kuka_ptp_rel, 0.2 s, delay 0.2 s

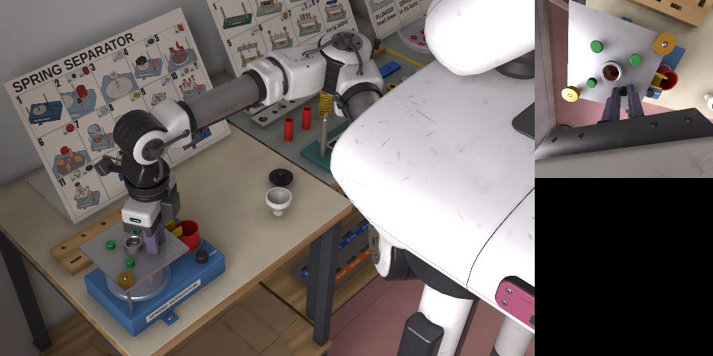R joints 39 97 -88 121 -83 87 52, 624 156 135, 1 0 -100, 50 -86 0, 14. Torso joints 640. Base. Camera -70 582 989, 53 -53 -67, -70 -71 0

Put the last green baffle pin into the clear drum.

GRIP(28.8)
